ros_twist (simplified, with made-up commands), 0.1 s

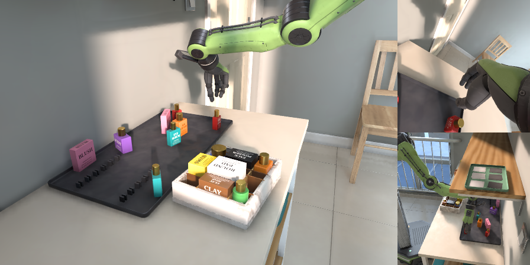R 377 -653 884, -5 -2 -100, -59 -81 5, 32, tips 15 23 125, 23 70 125, 6 70 125, -10 40 66. Base. Camera 511 325 1189, -7 -91 -41, -100 8 -1

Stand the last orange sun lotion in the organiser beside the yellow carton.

twist: {linear: {x: 0.005, y: 0.006, z: 0.007}, angular: {x: 0.00, y: 0.00, z: 0.00}}
gripper: {position: 0.032}
thumb: {thumb_x: 0.000, thumb_y: 0.000, thumb_z: 0.000}
index: {index_x: 0.000, index_y: 0.000, index_z: 0.000}
middle: {middle_x: 0.000, middle_y: 0.000, middle_z: 0.000}
ring: {ring_x: 0.000, ring_y: 0.000, ring_z: 0.000}
cmd_vel: {linear: {x: -0.001, y: 0.000}, angular: {z: 0.49}}
